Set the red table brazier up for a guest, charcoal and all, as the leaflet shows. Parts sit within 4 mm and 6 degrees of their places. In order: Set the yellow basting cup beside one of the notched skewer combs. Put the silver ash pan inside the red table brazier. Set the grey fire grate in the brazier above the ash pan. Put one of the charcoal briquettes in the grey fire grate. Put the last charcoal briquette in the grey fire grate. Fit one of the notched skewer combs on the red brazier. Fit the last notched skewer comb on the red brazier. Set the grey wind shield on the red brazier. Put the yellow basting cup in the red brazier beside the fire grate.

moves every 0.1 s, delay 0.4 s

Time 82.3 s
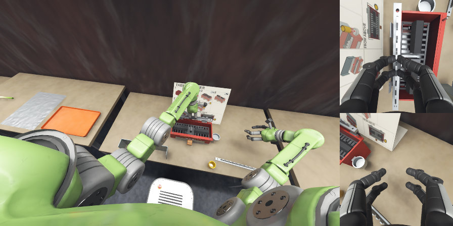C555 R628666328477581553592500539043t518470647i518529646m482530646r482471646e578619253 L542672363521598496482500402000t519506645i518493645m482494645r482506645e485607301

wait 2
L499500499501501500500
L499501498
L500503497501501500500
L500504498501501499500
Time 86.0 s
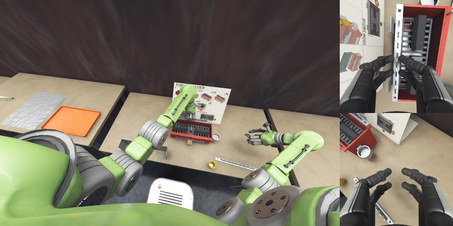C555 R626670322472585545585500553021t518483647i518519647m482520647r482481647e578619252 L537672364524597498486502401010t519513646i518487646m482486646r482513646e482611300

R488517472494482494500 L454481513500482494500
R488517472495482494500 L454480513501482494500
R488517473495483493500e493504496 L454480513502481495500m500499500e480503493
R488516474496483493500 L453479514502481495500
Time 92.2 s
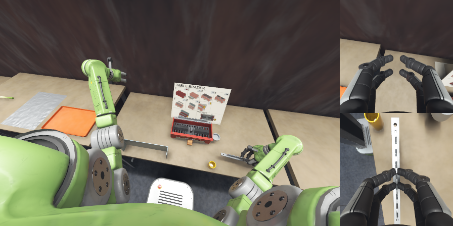C555 R617679294475597498526508596000t519494645i518507646m482507646r482494645e572620251 L421619404503572570600500495014t519515646i518485647m482485647r482515646e440606293

R457491521502499501500
R452493523503500501500e480502497 Le500499501
R451495524503500501500
R453496523503500501500
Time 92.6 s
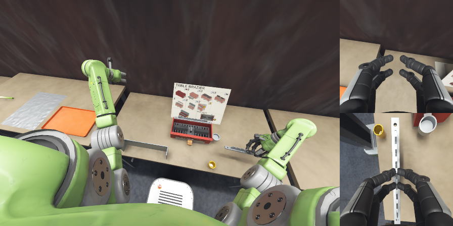C555 R615666300472596493523514596000t519494645i518507646m482507646r482494645e573611254 L421619404503572570600500495014t519515646i518485647m482485647r482515646e439606293

R454496523503500501500
R453496522504500501500
R453495523504500501500
R453496522504501501500
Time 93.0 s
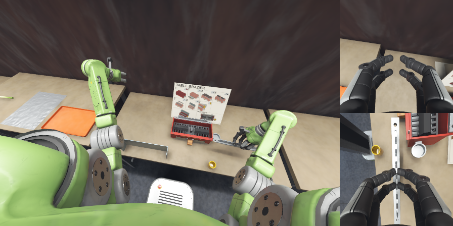C555 R594663312472596496522510597000t519494645i518507646m482507646r482494645e564610253 L421619404503572570600500495014t519515646i518485647m482485647r482515646e440606293

R452497522
R451500520503500501500 L500499499
R452505516503499500500
R454512510503499499500
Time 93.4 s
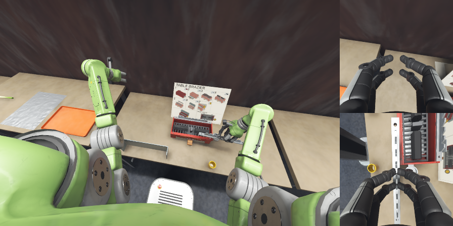C555 R574661322472596501522506597000t519494645i518507646m482507646r482494645e558610252 L421619404503572570600500495014t519515646i518485647m482485647r482515646e440606293

R456518505502498497500
R459520502502498496500
R466518500501498497500
R476513499501499498500i500455460m500455462
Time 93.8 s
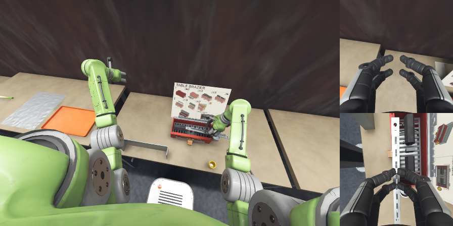C555 R554662330473596504522503598000t519494645i518507646m482507646r482494645e553612252 L421619404503572570600500495014t519515646i518485647m482485647r482515646e440606293

R488507499
R496502499
hold
hold
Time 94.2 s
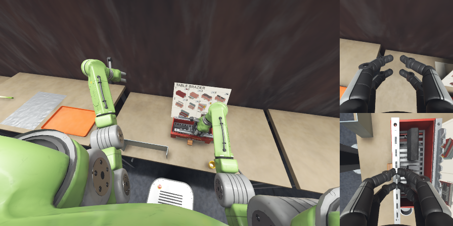C555 R538670331477597504519500598000t519494645i518507646m482507646r482494645e550616252 L421619404503572570600500495014t519515646i518485647m482485647r482515646e440606293

hold
hold
R501499499
hold
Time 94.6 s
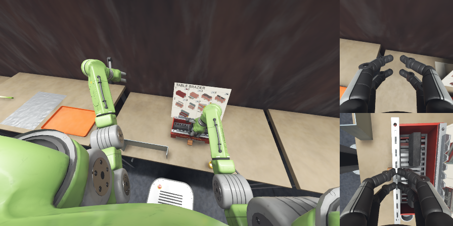C555 R536672331478597505519499598000t519494645i518507646m482507646r482494645e550616251 L421619404503572570600500495014t519515646i518485647m482485647r482515646e440606293

hold
R501500498
R501502498501499500500
R501504498502499500500
R500505498
R500505498e500507499 Le500499501
R500506499
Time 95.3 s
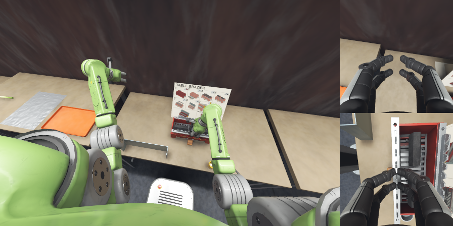C555 R536672331478597505519499598000t519494645i518507646m482507646r482494645e550616251 L421619404503572570600500495014t519515646i518485647m482485647r482515646e440606293

R501507499
R501507499
R501506499
R500505499
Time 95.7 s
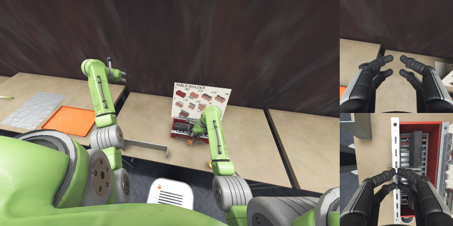C555 R536674331478597506518498598000t519494645i518507646m482507646r482494645e550618250 L421618404503572570600500495014t519515646i518485647m482485647r482515646e440605293

hold
hold
hold
R501500499t500517490i500473483m500474485r500525485
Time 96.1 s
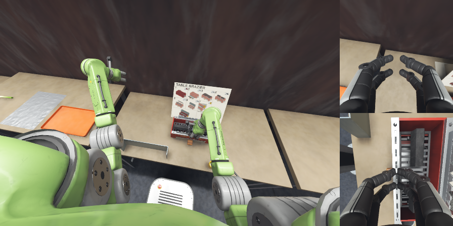C555 R537677331478597506518498598000t519494645i518507646m482507646r482494645e550619250 L421618404503572570600500495014t519515646i518485647m482485647r482515646e440605293

R501501499t500501500i500499500m500499500r500501500
Rt500499500i500501500m500501500r500499500
Rt500499500i500501500m500501500r500499500
Rt500499499i500501499m500501499r500499499
R500500498t500498500i500501500m500502500r500498500
R500496498t500494500i500505500m500506500r500494500
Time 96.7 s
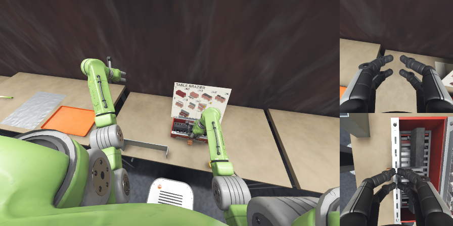C555 R537677331478597507518498598000t519493646i518508646m482508646r482492646e550619250 L421618404503572570600500495014t519515646i518485647m482485647r482515646e440605293

R500491498t500496500i500504500r500495500
R495485497501500501500t500495500i500505500m500505500r500495500
R487482495500500502500r500497501
R475482494500500503500t500498501
R465483492500500505500
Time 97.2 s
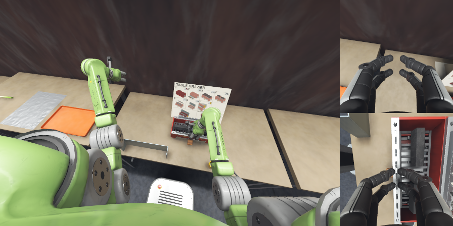C555 R536677331478597506518498598006t519489646i518511646m482511646r482489646e550619250 L421618404503572570600500495014t519515646i518485647m482485647r482515646e440605293

R458485491501499506500
R455487490501499507500
R453490489501500508500
R452493488501500509500
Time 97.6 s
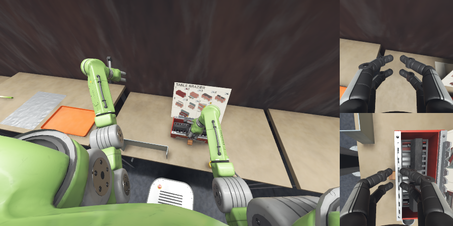C555 R529670330475597507518498598016t519484646i518516646m482516646r482484646e548616248 L421618404503572570600500495014t519515646i518485647m482485647r482515646e440605293

R452495487501499509500
R453498487501499509500
R454502489501500509500
R455507491501500509500
